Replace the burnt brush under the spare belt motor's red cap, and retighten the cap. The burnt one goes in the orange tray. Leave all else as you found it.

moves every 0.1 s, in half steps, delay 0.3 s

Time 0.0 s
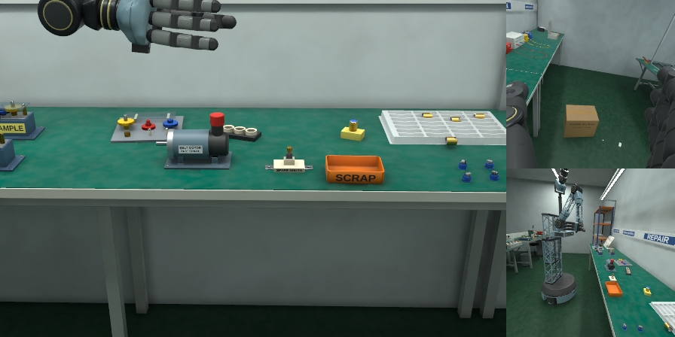C524 R483555531599507487488483402153t500408676i530590678m500590678r470590678e371443528

hold
B500500496
B500500486
B500500472
R501500498 B500500458
B500500447
R501500498 B500500439
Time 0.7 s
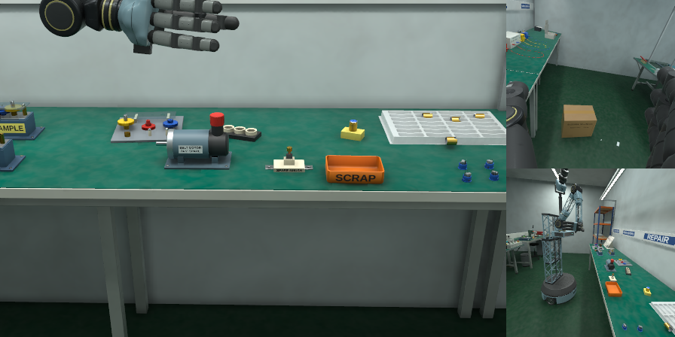C524 R485554527598507484485483403153t500408676i530590678m500590678r470590678e372443528

R501500498 B500500434
B500500431
B500500432
B500500437
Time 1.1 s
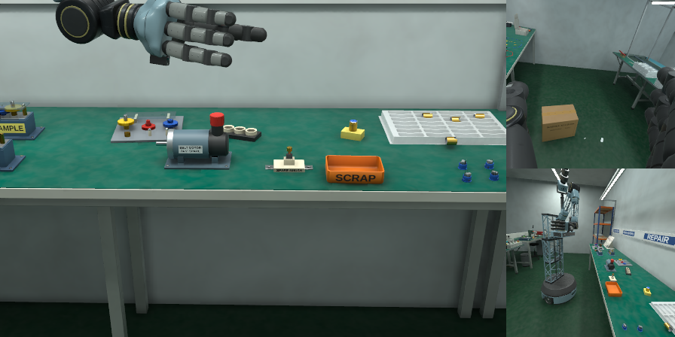C524 R495555500594507468469483406153t500408676i530590678m500590678r470590678e383443521

B500500444
B500500454
B500500465
R499500502 B500500479
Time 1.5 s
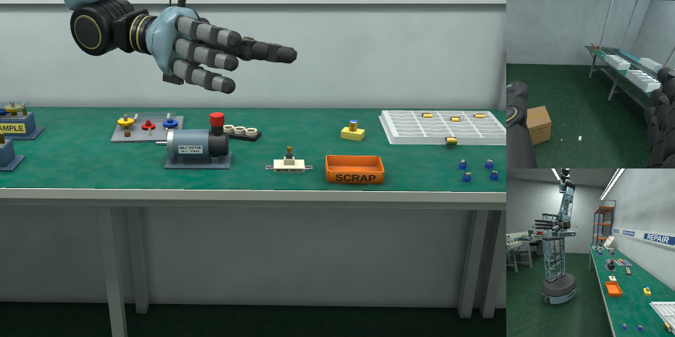C524 R501555463585507448450483415153t500408676i530590678m500590678r470590678e397443506

B502500490
R499500504 B511500489
R501500504 B526499476
R506502500 B540499462
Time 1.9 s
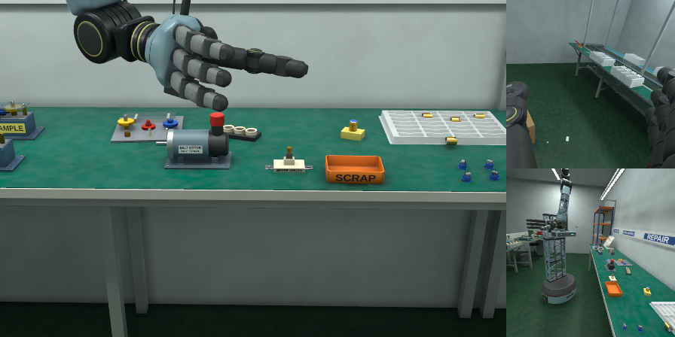C524 R501555451582507443444483419153t500408676i530590678m500590678r470590678e400443501

B550498453
B555498448
B554497448
B548498454
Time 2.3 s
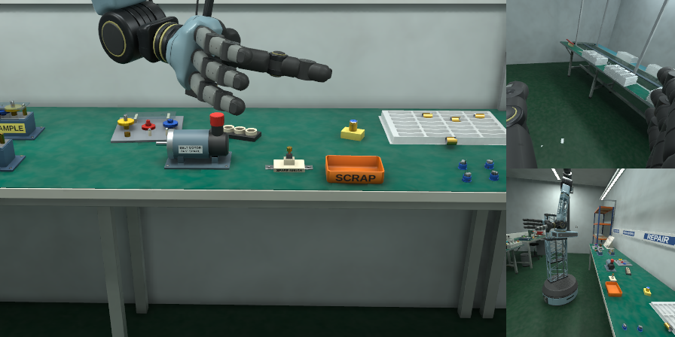C524 R510555446577507436438483424153t500408676i530590678m500590678r470590678e411443503

B536499466
B521499481
R494496501
R496498501
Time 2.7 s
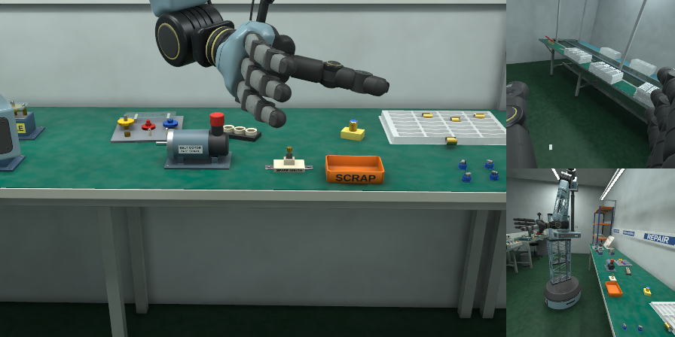C524 R524555433566507425427483434153t500408676i530590678m500590678r470590678e435443505

hold
hold
hold
hold
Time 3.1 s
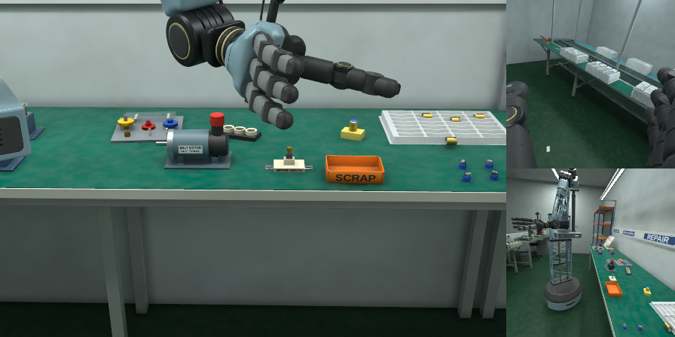C524 R525554431564507424426483436153t500408676i530590678m500590678r470590678e440443505

hold
Ri500505498r500505498
Ri500516492r500516492
Ri500522488r500522488
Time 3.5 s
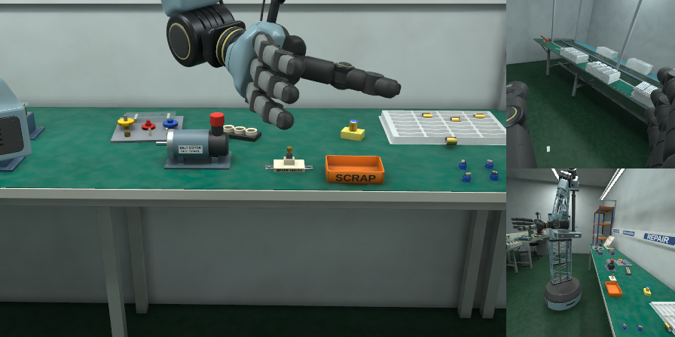C524 R525555432564507424426483435153t500408676i530590678m500590678r470590678e440443505

Ri500523486r500523486
Ri500516489r500516489
Ri500513490r500513490
hold
hold
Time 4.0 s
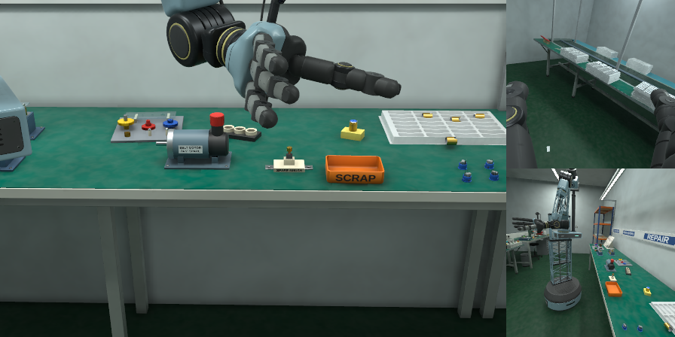C524 R525555432564507424426483435153t500407676i530611667m500590678r470611667e440443505

R505500511507502494500t500501500i500502498m500499500r500502498
R510502522513506486500t500505500m500495500
R517502537519510477500t500508500m500492500
R522504548526514471500t500510500m500490500
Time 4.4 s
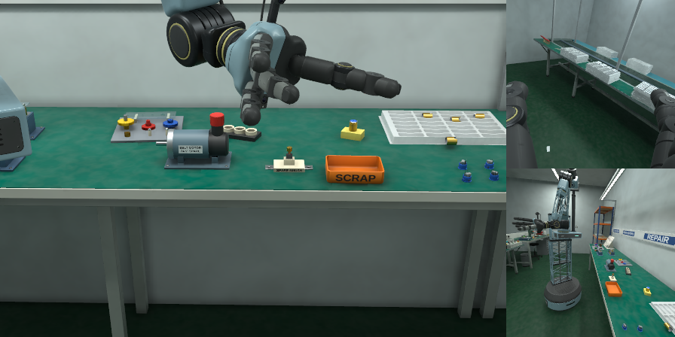C524 R525555432564507424426483435153t500407676i530624658m500590678r470624658e440443505

R528506561534516463500t500510499m500490499
R531506575538520453500t500509499m500490499
R533508591543524448500t500507500m500490500
R534512601546524445500t500506500m500490500
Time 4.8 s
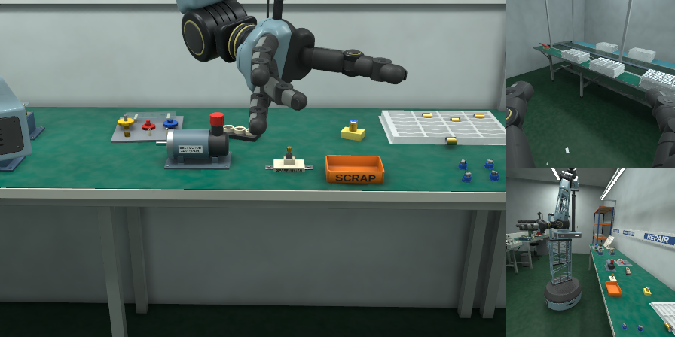C524 R529555440559509420419509441140t500417676i530624657m500580679r470624657e441444509

R531512606547526441500t500507500m500489500e511516526
R529512606547528441500t500507500m500489500e513518526
R525514609545528441500t500508500m500489500e512518532
R520514613543528442500t500508499m500489500e513518536
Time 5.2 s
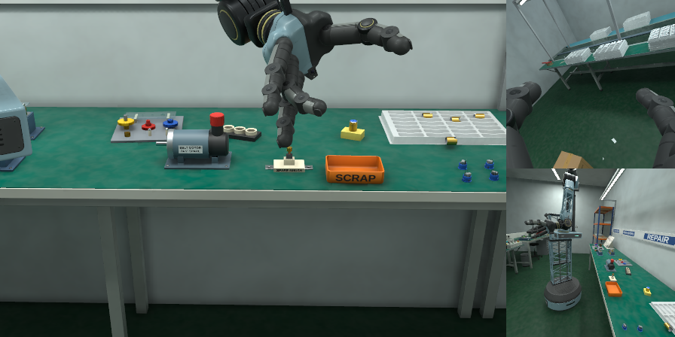C524 R535557461550515415425557467118t500426676i530624657m500567678r470624657e443447516

R515516616543530442500t500509500m500488500e511520536
R513516618543532442500t500509500m500488500e509522537
R507516618541534442500t500509500m500488500e507522537
R501516619541534442500t500509500m500489500
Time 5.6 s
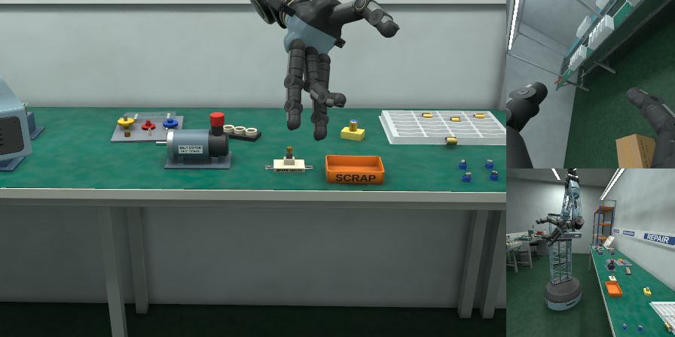C524 R539560482541525412451587502099t500433676i530624657m500555678r470624657e445450521

R497518620540536445500t500509500m500495500
R491520620540538445500t500509500m500495500
R487520621538540445500t500510500
R482520618538540447500t500511500
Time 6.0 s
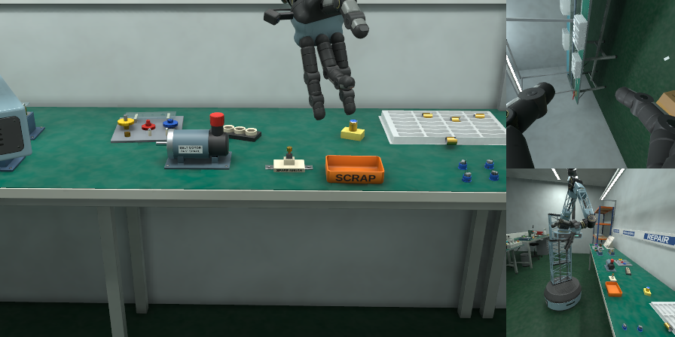C524 R540564508533538413498592539075t500443676i530624657m500541678r470624657e446455530

R478520617539542449500t500502500
R473522614537544451500t500506499i500498502m500489498r500498502e494516533
R469522615536546454500t500502500i500501500m500499500r500501500e494516533
R465522614536548454500t500505500m500502500e488514534
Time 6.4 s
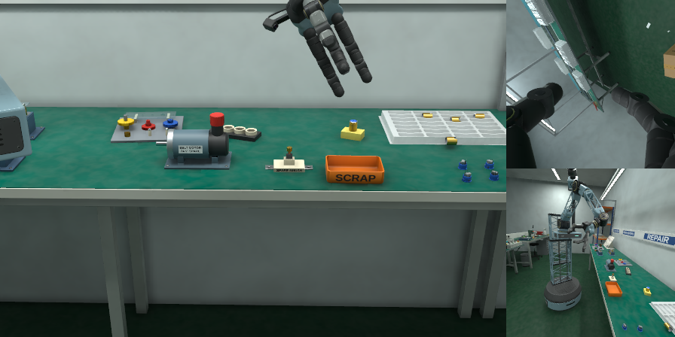C524 R536570537525553419552563558059t500455676i530624657m500537678r470624657e445460542

R458524612536548456500t500504500
R453524609535550458500
R453524607535554460500
R448526606536556462500
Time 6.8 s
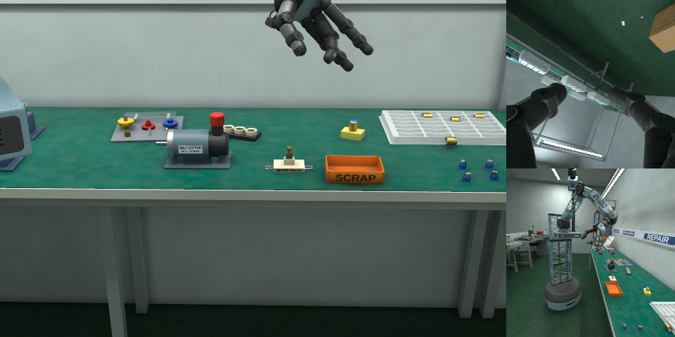C524 R530574560520565427583528548053t500458676i530625656m500534678r470625656e443463548

R445526602534558465500t500501500
R440526599534560465500
R436528599533562467500
R433528595534564471500e470498520
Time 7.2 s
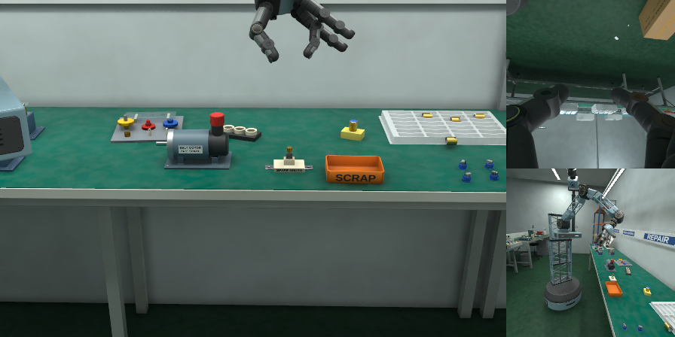C524 R517581586515579440599487508053t500460676i530624658m500536678r470623658e436466557

R432530591534566473500e471496517
R431530587533568477500
R428530584532570480500
R429530580531572482500
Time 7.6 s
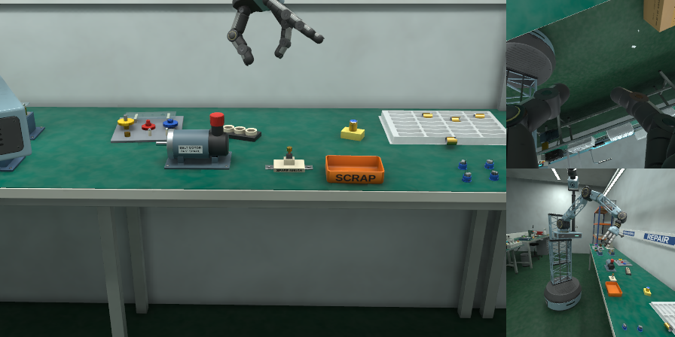C524 R504587605511588453588469463052t500461676i530624658m500536678r470623658e431466562

R432530573530574486500
R434530566528574489500
R441530560527570493500
R447528552524564496500
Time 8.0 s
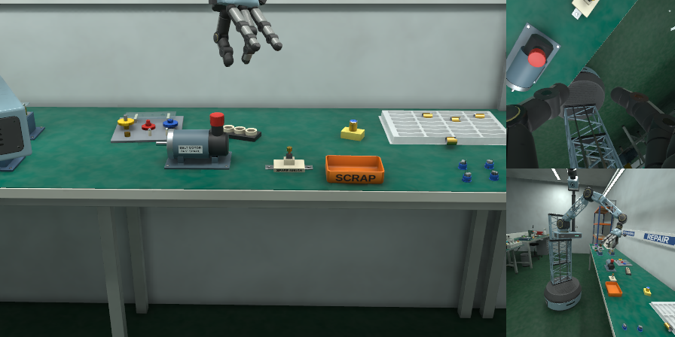C524 R488594624507595471550472418052t500461676i530624658m500536678r470623658e422465567

R458524539520558497500
R465520532516550500500
R473516525513540501500
R480514519510530500500
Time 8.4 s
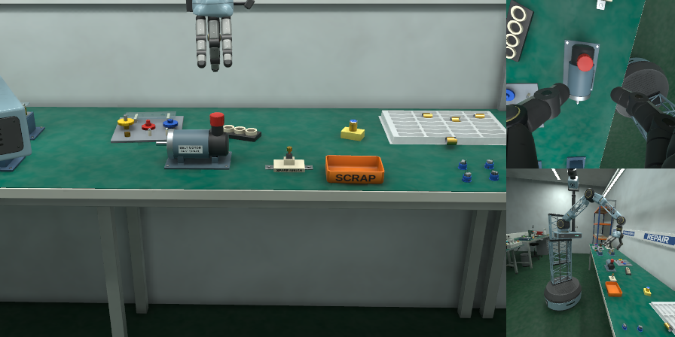C524 R474601639502599490494490401052t500461676i530623658m500536678r470623658e414465571

R489510513506522500500
R494504508504514501500
R497502503
hold
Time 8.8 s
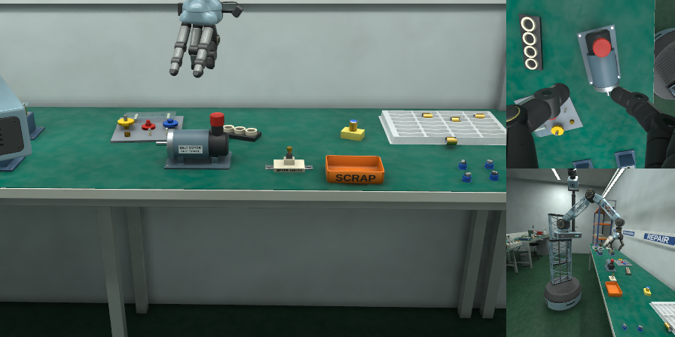C524 R468604644500600498468498405052t500461676i530623658m500536678r470623658e411465572

R500500500500500500500
hold
R501502498t500502500i500501499m500499500
R502508493500502500500m500497500r500501499
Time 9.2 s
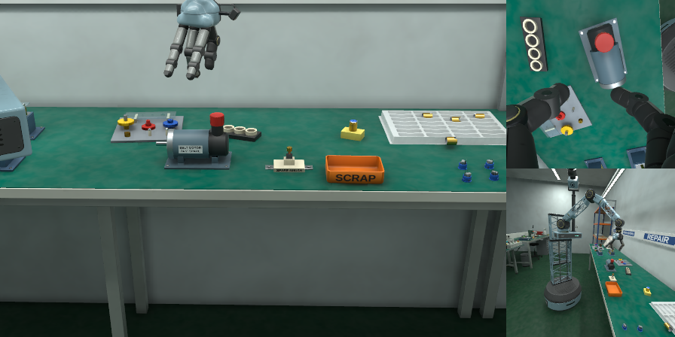C524 R467605645500600500462500407052t500461676i530623658m500536678r470623658e411465572

R507520488500504500500t500507499i500499501m500490498r500499501
R516536482500508500500t500501500i500502498m500500501r500501499e494518518
R523548476500512500500m500502501r500502498e496524524
R526558471500514500500m500504501e504528524
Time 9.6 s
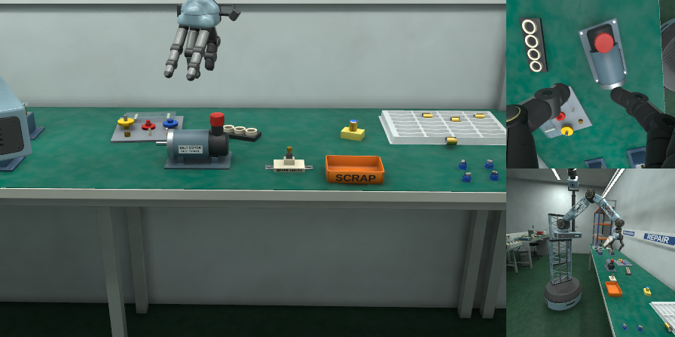C524 R468606645500600500461500408051t500462676i530623659m500535678r470623658e411465573

R531566466500516500500t500499500i500503497r500503497e505534528
R526564471500514500500e508534525
R516556480500512500500
R511548485
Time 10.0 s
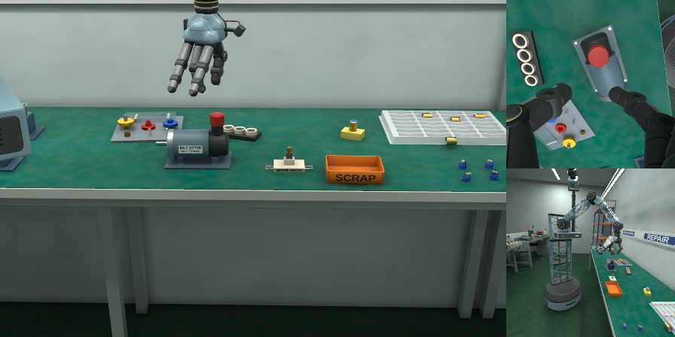C524 R472616640500600500454500411047t500464676i530622659m500534678r470622659e411470577

R508542492t500501500i500502498m500498500r500502498
R503532497t500505500m500495500
R500520500t500508500m500491500
R500508498t500511500i500503497m500489500r500503497
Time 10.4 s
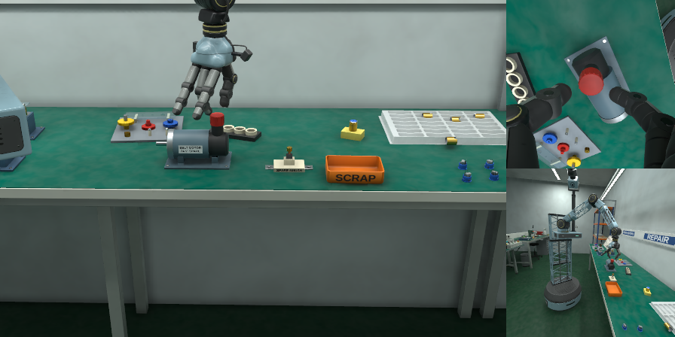C524 R476628635499600500447499415048t500463676i530622659m500535678r470622659e414477581

Rt500503500m500496499r500503497
Rt500509497i500501499m500485495r500501499
Rt500518493i500498502m500472488r500497502
Rt500524490i500494505m500463483r500494505
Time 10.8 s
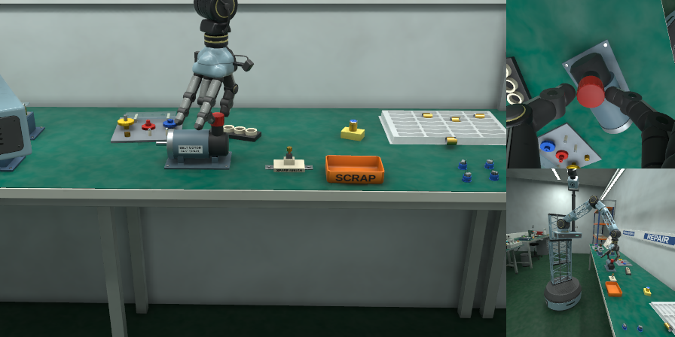C524 R477633634500600500447499415033t500471676i530621660m500527678r470621660e416480583

Rt500523491i500492506r500493505
Rt500524491i500492506m500463483r500495504
Ri500494504r500496503
Ri500494504r500494504
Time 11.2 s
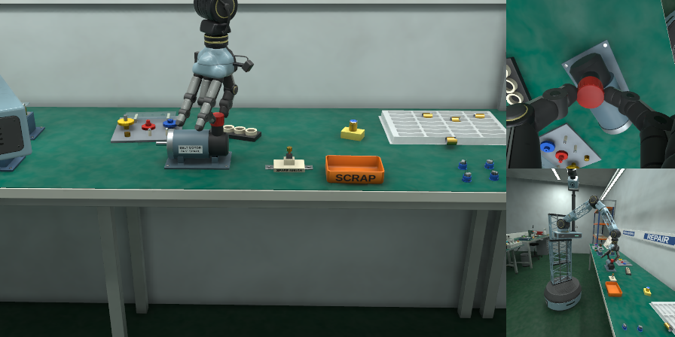C524 R477634634500600500447499415029t500472675i530617664m500525677r470614666e416480583

R500496500i500495503r500497502
Ri500495503
Ri500496503r500499501
Ri500495502r500498501
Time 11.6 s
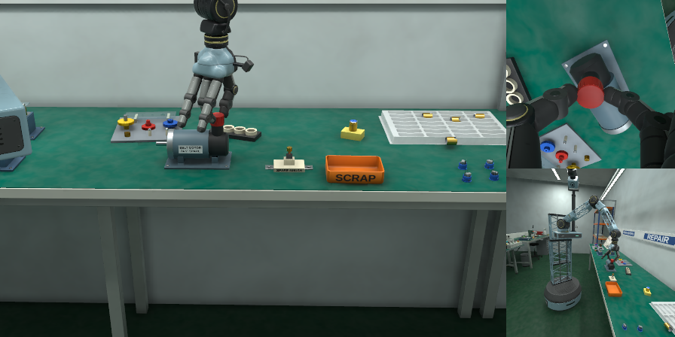C524 R477634634500600500447499415029t500473675i530609669m500525677r470610669e416480583

Ri500498501r500499501
R500496500501486498500
R500496500501460498500i500497501r500499500
R500496500500432500500i500497501r500500499
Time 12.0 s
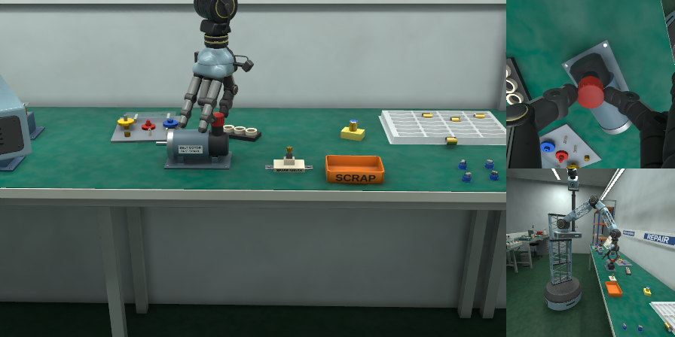C524 R477634634500600499447499415029t500473675i530604673m500525677r470607671e416480583

R500496500500410500500i500497501r500499500
R500496498502400500500i500496502r500495502
R500496498502394500500i500495502r500493504
R500496498500392500500
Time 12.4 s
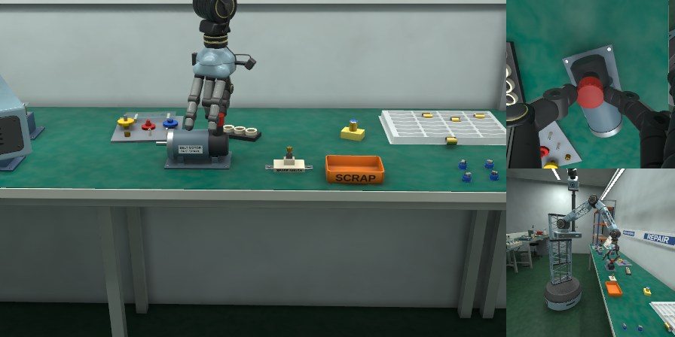C524 R477634634500600499472500404029t500472675i530600674m500524677r470605672e418479581

R499496496500392500500r500494503e550494463
R499496496502394500500
R499496494502394500500
R499496494500394500500
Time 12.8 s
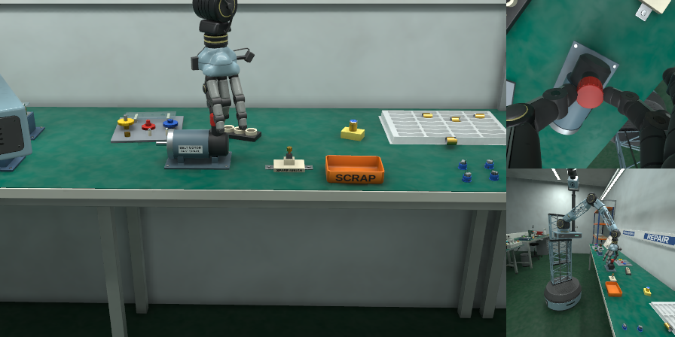C524 R477634635500600500548499412029t500472675i530595676m500524677r470600674e427477575

R500496494500394500500
R500496494500394500500
R500496494500396500500
R502496493500398500500e550510461
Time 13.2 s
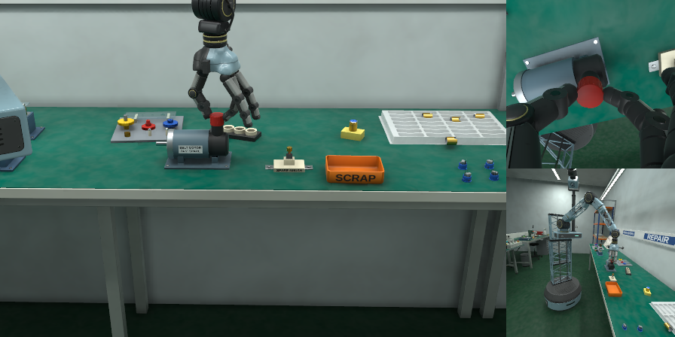C524 R476634635501600500597499474029t500472675i530594676m500524677r470596676e437477568

R504496491500398500500
R504496491500400500500
R504496493498402500500
R504496493500402500500
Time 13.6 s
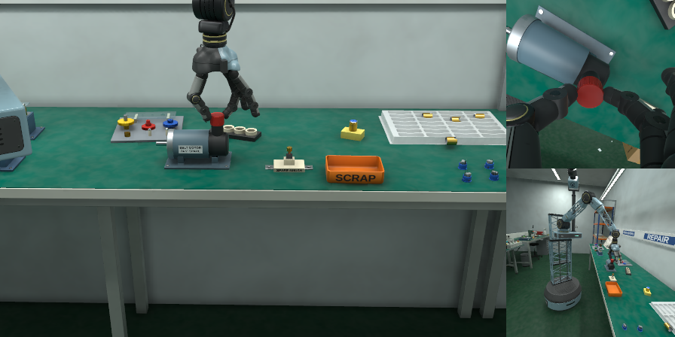C524 R476634635500600500586499551029t500472675i530594676m500524677r470596676e446479561

R506496492500402500500
R507494494500404500500
R507496494500406500500e541522467
R507496494500406500500e541524467
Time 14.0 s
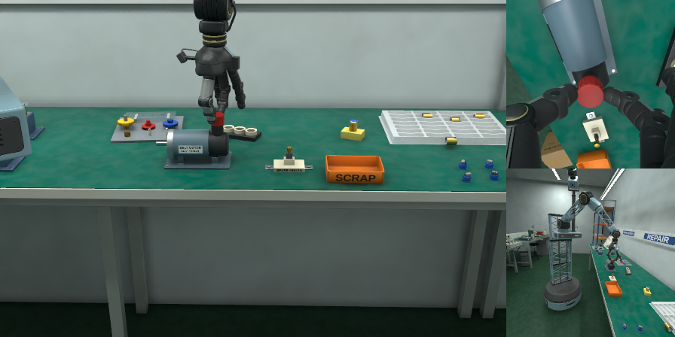C524 R476634635500600500528500596029t500472675i530594676m500525677r470596676e455482555

R507496496500408498500e536522470
R507496496500408498500
R507494496500408500500
R507496496500410500500e534528471
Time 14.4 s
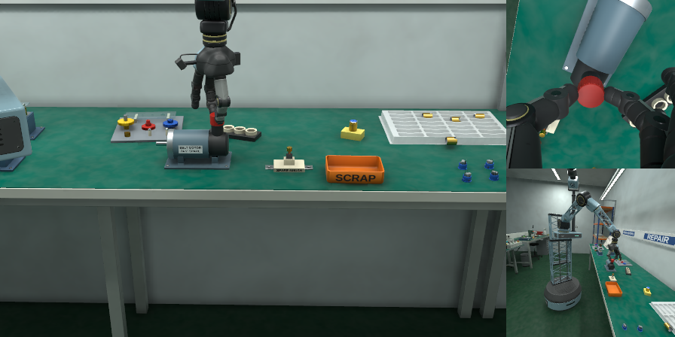C524 R476633635500600500457500590029t500473675i530594676m500525678r470596676e463487549

R506496499500412500500e537534468
R506496499500412500500
R506496499500412500500
R504494499501412498500e523526478
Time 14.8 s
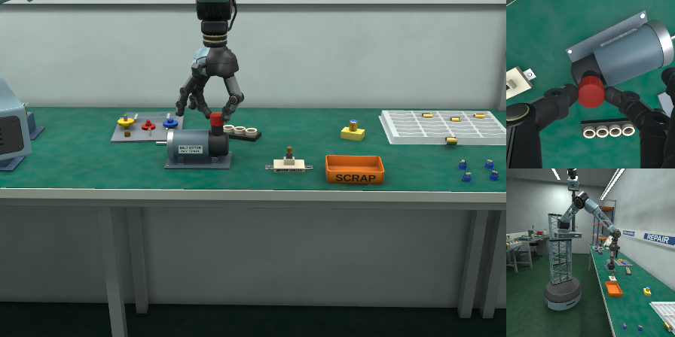C524 R476633635500600500406500534029t500473675i530594676m500526678r470596676e473494541

R504496499501412498500
R503496497500414500500
R501496498500416500500
R501496498500416500500e520528481
